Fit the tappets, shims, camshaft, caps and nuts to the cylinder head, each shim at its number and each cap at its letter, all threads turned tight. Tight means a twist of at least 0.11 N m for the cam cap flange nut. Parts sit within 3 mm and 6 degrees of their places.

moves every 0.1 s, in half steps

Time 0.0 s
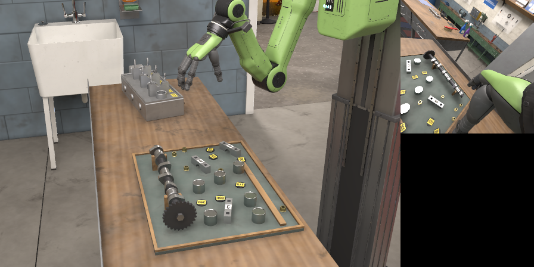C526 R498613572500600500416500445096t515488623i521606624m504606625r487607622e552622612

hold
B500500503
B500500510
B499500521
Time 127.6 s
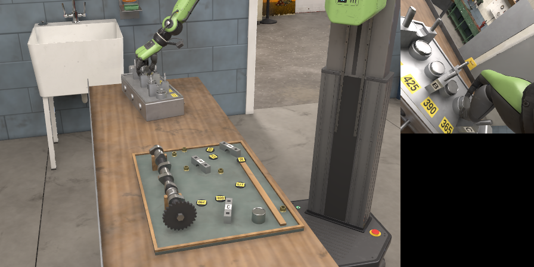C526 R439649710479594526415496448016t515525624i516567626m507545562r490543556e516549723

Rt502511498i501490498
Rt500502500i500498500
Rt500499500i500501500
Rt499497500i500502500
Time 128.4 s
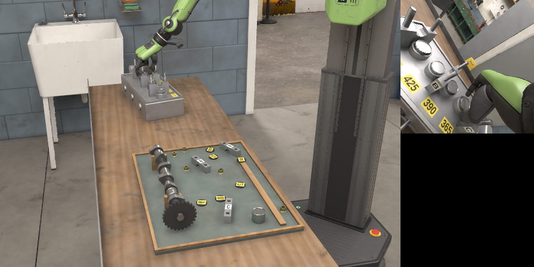C526 R439649710479594526415496448025t515520624i516574626m507544566r490542559e516549723

Rm500500506r500499505
Ri499500500m500500506r500499505
Rm500499505r500499504
Rm500499504r500499504
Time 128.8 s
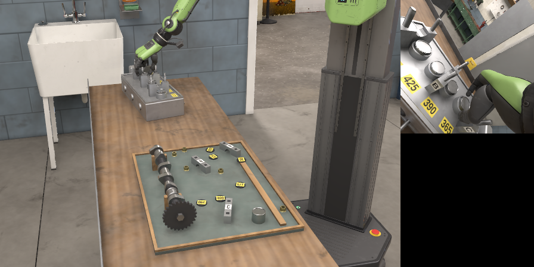C526 R439649710479594526415496448024t515520624i515574625m507543573r490541565e516549723

Rr500499502
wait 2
R500498500
R500488500e498488496
R500470500e498470496
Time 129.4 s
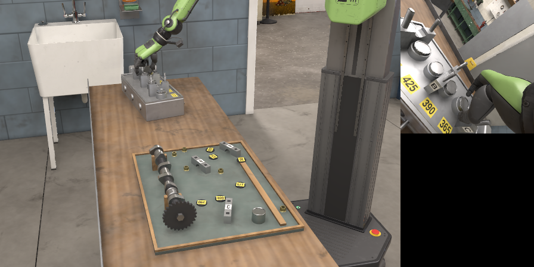C526 R439647710480594526415496448024t515520624i515574625m507543574r490540566e516548723

R501452498e502458501
R503444500e503454508
R503444500e503456508
R503446500501502498500e502456504
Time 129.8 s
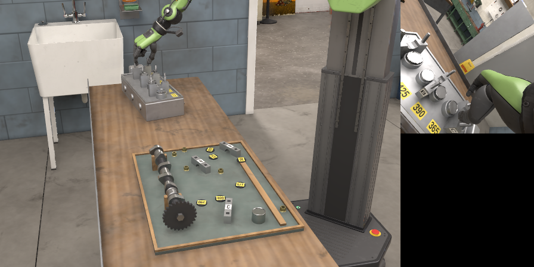C526 R439638710479594525415495447024t515520624i515574625m507543574r490540566e516539724

R503450500e500454500
R504460498e497454492
R504476498e496468489
hold
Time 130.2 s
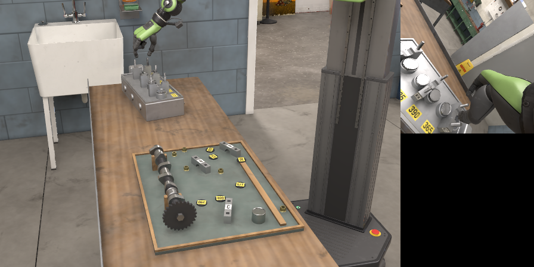C526 R440630710480594526415496448024t515520624i515574625m507543574r490540566e515530723

hold
hold
hold
hold
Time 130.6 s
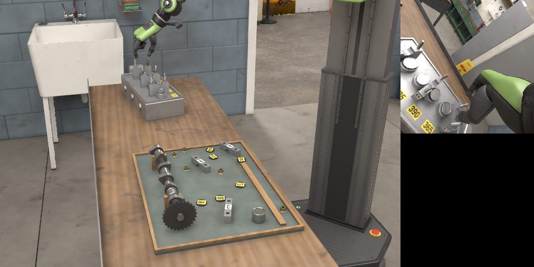C526 R439630710480594526415496448024t515520624i515574625m507543574r490540566e515530723

B501500503
B504500510
B508500521
R498500496 B512500531
